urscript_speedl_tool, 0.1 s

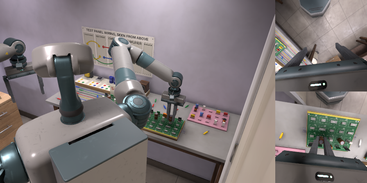R 212 782 1001, 0 100 0, -90 0 44, 20. L -547 584 920, 0 100 0, -80 0 -61, 128. Base. Camera 837, 1 51 86, 100 -2 0

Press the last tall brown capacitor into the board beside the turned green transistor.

speedl(in_tool([0.000, 0.000, 0.035, 0.00, 0.00, 0.00]), a=5) # right
rq_move(255) # right
speedl(in_tool([0.000, 0.000, 0.000, 0.00, 0.00, 0.00]), a=5) # left
rq_move(0) # left
set_base([0.000, 0.000, 0.00])
